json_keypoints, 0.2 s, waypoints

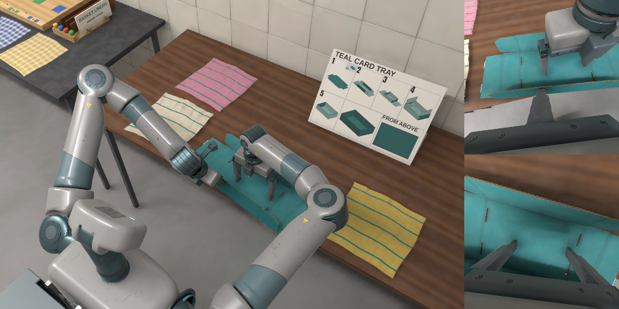R 619 -11 15, 1 0 -100, -1 -100 0, 128. L 542 86 60, 45 -6 -89, -9 -100 2, 0. Base. Camera -120 -497 1257, 51 39 -77, 58 -81 -4
{"right": {"points": [618.2, -11.0, 134.8, 620.1, 62.8, 14.8, 618.5, -84.8, 14.8]}, "left": {"points": [487.2, 93.0, 166.5, 540.6, 75.7, 60.0, 542.4, 95.6, 59.5]}, "base": [0.0, 0.0, 0.000]}

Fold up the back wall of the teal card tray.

{"right": {"points": [617.2, -11.0, 125.1, 617.5, 61.9, 4.4, 617.3, -86.1, 5.7]}, "left": {"points": [501.8, 91.0, 161.7, 555.3, 73.4, 55.2, 557.1, 93.8, 54.8]}, "base": [-0.2, 0.0, 0.000]}
